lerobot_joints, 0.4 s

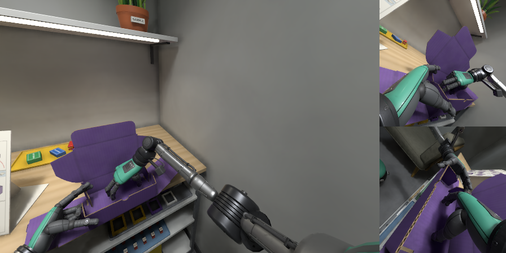R joints 62 9 -36 57 69 -81 -81, 608 -19 17, 21 7 -98, -21 98 2, 84, tips 13 -3 124, 23 96 125, 6 95 125, -10 41 65, -21 39 59. L joints 10 20 -11 96 113 -32 -15, 541 81 64, 18 -98 -8, -96 -15 -24, 96, tips 15 7 124, 23 -122 117, 2 -123 124, -10 -41 66, -21 -39 60. Torso joints 226. Base. Head -26 17. Camera 148 -41 491, 81 -42 -41, -43 -90 6
{"right_j1.pos": 62.0, "right_j2.pos": 9.2, "right_j3.pos": -36.0, "right_j4.pos": 57.4, "right_j5.pos": 69.1, "right_j6.pos": -81.2, "right_j7.pos": -81.1, "right_grip.pos": 87, "right_thumb_x.pos": 13.4, "right_thumb_y.pos": -3.2, "right_thumb_z.pos": 124.3, "right_index_x.pos": 22.8, "right_index_y.pos": 95.5, "right_index_z.pos": 124.9, "right_middle_x.pos": 5.9, "right_middle_y.pos": 95.2, "right_middle_z.pos": 125.1, "right_ring_x.pos": -9.5, "right_ring_y.pos": 40.5, "right_ring_z.pos": 65.2, "right_little_x.pos": -20.9, "right_little_y.pos": 39.3, "right_little_z.pos": 58.8, "left_j1.pos": 9.9, "left_j2.pos": 20.0, "left_j3.pos": -10.6, "left_j4.pos": 95.8, "left_j5.pos": 113.2, "left_j6.pos": -31.9, "left_j7.pos": -14.5, "left_grip.pos": 100, "left_thumb_x.pos": 15.4, "left_thumb_y.pos": 7.2, "left_thumb_z.pos": 124.4, "left_index_x.pos": 23.1, "left_index_y.pos": -121.6, "left_index_z.pos": 116.6, "left_middle_x.pos": 1.5, "left_middle_y.pos": -123.2, "left_middle_z.pos": 123.5, "left_ring_x.pos": -9.6, "left_ring_y.pos": -40.6, "left_ring_z.pos": 65.9, "left_little_x.pos": -21.4, "left_little_y.pos": -39.0, "left_little_z.pos": 59.7, "t1.pos": 226.2, "forward.pos": 0.0, "left.pos": 0.0, "turn_left.pos": 0.0, "pan.pos": -26.0, "tilt.pos": 17.1}

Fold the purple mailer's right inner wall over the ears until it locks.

{"right_j1.pos": 64.3, "right_j2.pos": 9.2, "right_j3.pos": -35.6, "right_j4.pos": 58.2, "right_j5.pos": 69.5, "right_j6.pos": -84.7, "right_j7.pos": -78.2, "right_grip.pos": 85, "right_thumb_x.pos": 14.8, "right_thumb_y.pos": -0.6, "right_thumb_z.pos": 124.9, "right_index_x.pos": 24.1, "right_index_y.pos": 95.6, "right_index_z.pos": 125.0, "right_middle_x.pos": 5.8, "right_middle_y.pos": 95.0, "right_middle_z.pos": 125.1, "right_ring_x.pos": -9.5, "right_ring_y.pos": 40.5, "right_ring_z.pos": 64.9, "right_little_x.pos": -20.7, "right_little_y.pos": 39.3, "right_little_z.pos": 58.9, "left_j1.pos": 10.0, "left_j2.pos": 20.4, "left_j3.pos": -11.1, "left_j4.pos": 95.8, "left_j5.pos": 112.9, "left_j6.pos": -31.2, "left_j7.pos": -13.1, "left_grip.pos": 100, "left_thumb_x.pos": 16.3, "left_thumb_y.pos": 2.2, "left_thumb_z.pos": 126.1, "left_index_x.pos": 23.1, "left_index_y.pos": -122.4, "left_index_z.pos": 116.4, "left_middle_x.pos": -1.9, "left_middle_y.pos": -121.6, "left_middle_z.pos": 123.7, "left_ring_x.pos": -9.7, "left_ring_y.pos": -40.9, "left_ring_z.pos": 65.1, "left_little_x.pos": -21.0, "left_little_y.pos": -39.8, "left_little_z.pos": 59.0, "t1.pos": 225.7, "forward.pos": 0.1, "left.pos": 0.1, "turn_left.pos": 0.0, "pan.pos": -26.0, "tilt.pos": 17.1}
